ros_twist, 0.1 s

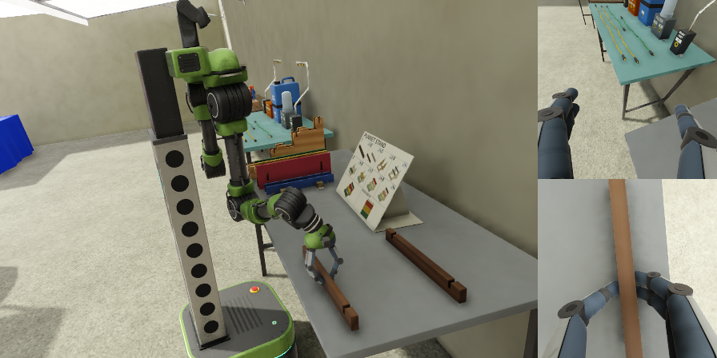R 182 -614 44, -9 -34 -94, -99 14 5, 13, tips 0 -16 144, 12 15 146, -12 15 146. L 278 648 273, 43 69 -58, 85 -53 0, 126, tips 0 75 145, 12 -74 147, -12 -74 147. Base. Camera -224 -1417 692, 30 89 -35, 92 -36 -12

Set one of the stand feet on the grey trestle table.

right_twist: {linear: {x: -0.003, y: -0.001, z: -0.020}, angular: {x: 0.01, y: -0.06, z: 0.00}}
right_gripper: {position: 0.000}
right_thumb: {thumb_x: 0.000, thumb_y: 0.000, thumb_z: 0.000}
right_index: {index_x: 0.000, index_y: 0.000, index_z: 0.000}
right_middle: {middle_x: 0.000, middle_y: 0.000, middle_z: 0.000}
left_twist: {linear: {x: 0.000, y: 0.000, z: 0.000}, angular: {x: 0.00, y: 0.00, z: 0.00}}
left_gripper: {position: 0.126}
left_thumb: {thumb_x: 0.000, thumb_y: 0.000, thumb_z: 0.000}
left_index: {index_x: 0.000, index_y: 0.000, index_z: 0.000}
left_middle: {middle_x: 0.000, middle_y: 0.000, middle_z: 0.000}
cmd_vel: {linear: {x: 0.000, y: 0.000}, angular: {z: 0.00}}
